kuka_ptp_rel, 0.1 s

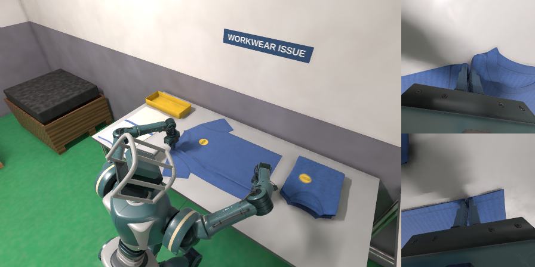R joints -61 141 36 77 -57 65 -71, 543 -335 815, 1 1 -100, -100 0 -1, 6. L joints 90 46 -92 79 -90 88 -56, 542 288 814, 0 0 -100, 100 1 0, 7. Torso joints 255. Base. Camera -265 -514 1923, 62 44 -66, 58 -81 0

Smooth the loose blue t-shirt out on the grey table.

R: GRIP(7.6)
L: GRIP(7.7)
